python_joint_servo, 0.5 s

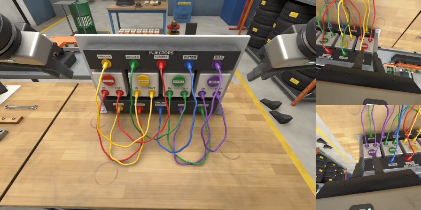R joints 118 71 -96 133 -98 82 -124, 410 -246 359, 54 3 -84, -11 99 -4, 25. L joints 120 71 -99 132 -97 77 -126, 418 237 361, 55 -9 -83, 15 99 0, 25. Torso joints 479. Base. Head 0 46. Camera 121 0 554, 70 0 -72, 0 -100 0
right.servo_j([2.057, 1.236, -1.676, 2.323, -1.702, 1.433, -2.160])
right.gripper.move(0.025)
left.servo_j([2.092, 1.237, -1.726, 2.305, -1.691, 1.348, -2.191])
left.gripper.move(0.025)
torso.move(0.479)
base.move(0.000, 0.000, 0.000)
head.move(0.000, 0.802)

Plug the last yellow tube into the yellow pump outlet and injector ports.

finish()
